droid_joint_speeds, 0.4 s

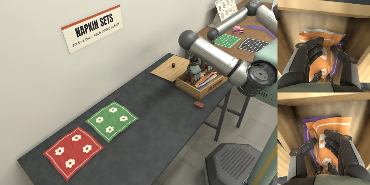R joints 113 16 -125 99 -59 20 -9, 517 -89 43, -5 -1 -100, -100 1 5, 20, tips 0 -28 145, 23 10 147, 0 10 147, -23 9 147. L joints 113 14 -124 99 -59 20 -7, 513 66 42, -5 0 -100, 100 0 -5, 20, tips 0 28 145, 23 -9 146, 0 -10 146, -23 -9 146. Torso joints 651. Base. Camera -189 1032 934, 63 -44 -64, -62 -78 -9

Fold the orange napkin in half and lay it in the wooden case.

[-0.02, 0.00, -0.01, -0.01, 0.01, -0.01, 0.00, 0.84, 0.000, 0.000, 0.000, 0.000, 0.000, 0.000, 0.000, 0.000, 0.000, 0.000, 0.000, 0.000, -0.01, 0.00, 0.00, -0.01, 0.01, -0.01, 0.00, 0.84, 0.000, 0.000, 0.000, 0.000, 0.000, 0.000, 0.000, 0.000, 0.000, 0.000, 0.000, 0.000, 0.000, 0.000, 0.000, 0.000]
